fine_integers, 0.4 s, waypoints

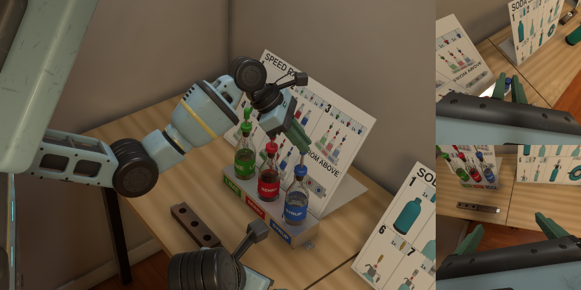R 443 -50 1071, 50 42 -76, 65 -76 0, 110. L 676 268 1049, 55 -35 -76, -54 -84 0, 14. Base. Camera 247 -536 1794, 21 74 -64, 96 -28 0
44275,-4998,107115,-25766,-9469,-9514,11000,67593,26830,104917,26607,-7826,9888,1378,0,0,0

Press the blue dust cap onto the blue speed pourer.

44281,-4988,107140,-25764,-9470,-9513,11000,67657,26779,103645,26609,-7825,9903,0,-18,0,1
